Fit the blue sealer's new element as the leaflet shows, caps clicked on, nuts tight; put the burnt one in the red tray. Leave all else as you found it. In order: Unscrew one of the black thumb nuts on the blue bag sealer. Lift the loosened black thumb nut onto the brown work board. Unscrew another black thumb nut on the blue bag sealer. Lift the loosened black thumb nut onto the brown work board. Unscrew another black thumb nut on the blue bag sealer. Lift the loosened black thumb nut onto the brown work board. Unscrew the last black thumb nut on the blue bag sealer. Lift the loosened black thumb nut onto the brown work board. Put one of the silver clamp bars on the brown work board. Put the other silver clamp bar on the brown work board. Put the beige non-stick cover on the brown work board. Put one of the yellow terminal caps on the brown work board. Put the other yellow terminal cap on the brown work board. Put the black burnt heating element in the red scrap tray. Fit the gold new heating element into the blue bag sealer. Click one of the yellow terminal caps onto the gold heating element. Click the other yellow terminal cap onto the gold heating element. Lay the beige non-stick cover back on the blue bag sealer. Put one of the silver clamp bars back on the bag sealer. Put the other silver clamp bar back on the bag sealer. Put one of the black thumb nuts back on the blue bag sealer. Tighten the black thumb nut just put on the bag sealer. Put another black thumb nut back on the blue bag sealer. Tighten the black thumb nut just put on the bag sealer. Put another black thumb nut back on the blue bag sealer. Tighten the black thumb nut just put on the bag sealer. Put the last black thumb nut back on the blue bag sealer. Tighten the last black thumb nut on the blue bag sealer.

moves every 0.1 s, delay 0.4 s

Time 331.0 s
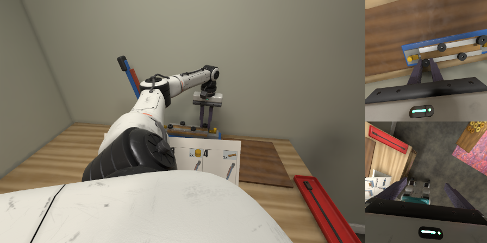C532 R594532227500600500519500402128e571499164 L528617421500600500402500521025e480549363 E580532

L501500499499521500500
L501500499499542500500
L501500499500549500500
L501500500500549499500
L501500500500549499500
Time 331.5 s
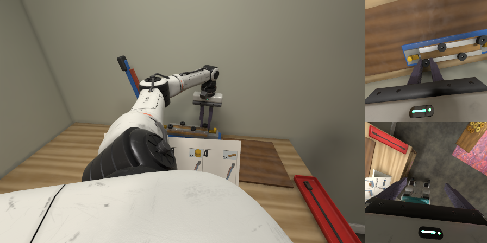C532 R594532227500600500519500402128e571499164 L528617421500600500402500521025e479549363 E580532

L501500500500549500500
L501500500500549500500
L500500500500549499500
L500500500500549499500
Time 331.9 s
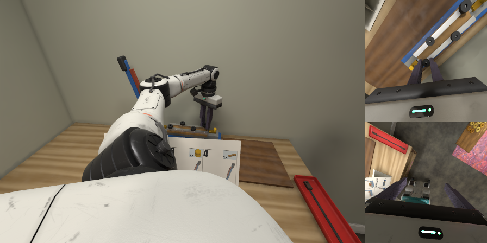C532 R594532227500600500519500402128e571499164 L528617421500600500437500578025e480549363 E580532

L500500500500549500500
L500500500500549500500
L500500500500549500500
L500500501500549500500
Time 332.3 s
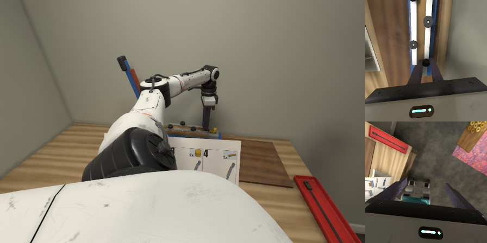C532 R594532227500600500519500402128e571499165 L528617421500600500507500600025e479549363 E580532

L500500501500546500500
L500500501501529500500
L500500500500495500500
hold
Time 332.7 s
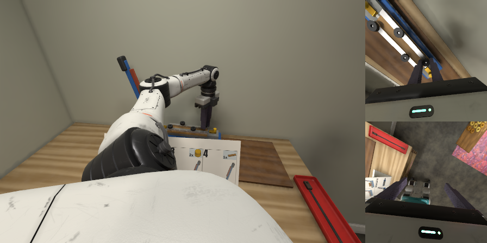C532 R594532227500600500519500402128e570499165 L528617421500600499573500568023e480549363 E580532

hold
hold
hold
L500500500500505500500
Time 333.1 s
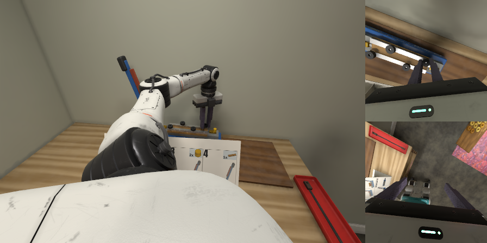C532 R594532227500600500519500402128e571499165 L528617421500600499592500539023e480550363 E580532

L500500500500511500500
L500500500500510500500
hold
hold
L500500500500502500517
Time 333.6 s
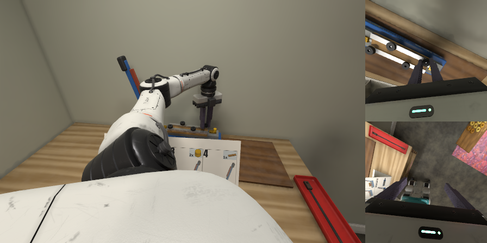C532 R594532227500600500519500402128e571499164 L528617421500600499591500541023e480550363 E580532

hold
hold
hold
hold
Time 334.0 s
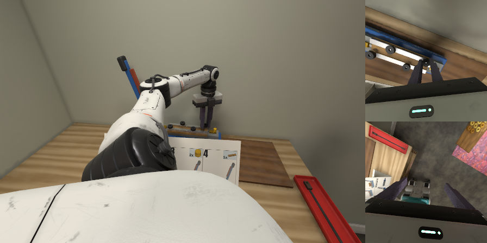C532 R594532227500600500519500402128e571499164 L528617421500600499594500534023e480550363 E580532

hold
hold
hold
L500491500
L500481499500501500540
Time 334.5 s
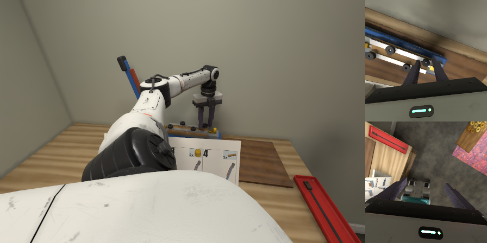C532 R594532227500600500519500402128e571499164 L528617421500600499594500533040e480550363 E580532

L498471493500504500540
L495465484500506500540
L491463474500507500540
L488465464500508500540
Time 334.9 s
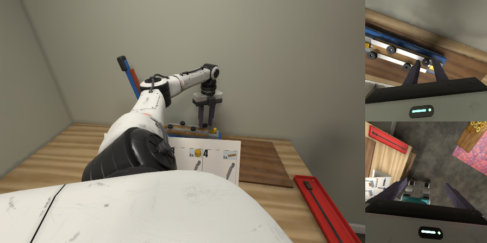C532 R594532227500600500519500402128e570499164 L528615421500600499594500533040e480549363 E580532

L487467460499509500540e465462487
L488468459499508500531e470471486
L489470462499508500500
L489475467499507500500
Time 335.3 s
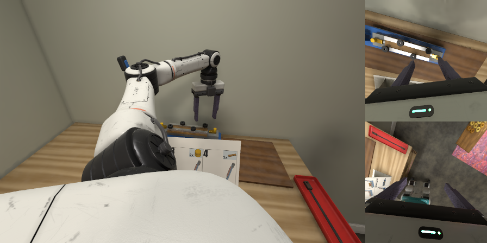C532 R594532227500600500519500402128e571499164 L525598410500600501598500522097e467534361 E580532

L492488477499505500500
L496501486498503500500
L499504494498502500500
hold
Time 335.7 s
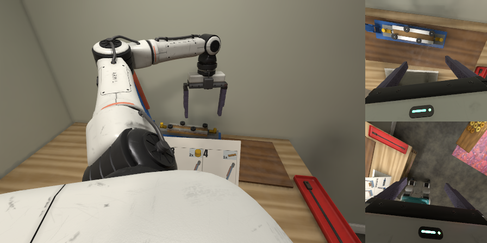C532 R594532227500600500519500402128e571499165 L520586395500600501599500511128e457524356 E580532

hold
hold
hold
hold
